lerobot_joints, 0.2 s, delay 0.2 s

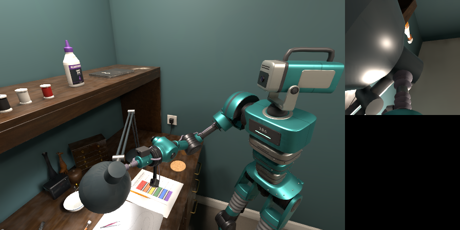R joints 62 15 -23 88 -161 25 -162, 634 -40 401, 92 36 18, -38 92 12, 0. Torso joints 464. Camera 669 345 737, -41 -81 -42, -90 44 1
{"j1.pos": 61.9, "j2.pos": 14.6, "j3.pos": -23.2, "j4.pos": 87.5, "j5.pos": -160.6, "j6.pos": 24.6, "j7.pos": -161.6, "grip.pos": 0, "t1.pos": 463.7}

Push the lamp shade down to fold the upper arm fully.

{"j1.pos": 58.6, "j2.pos": 21.6, "j3.pos": -31.3, "j4.pos": 85.4, "j5.pos": -159.9, "j6.pos": 21.9, "j7.pos": -164.4, "grip.pos": 0, "t1.pos": 463.7}
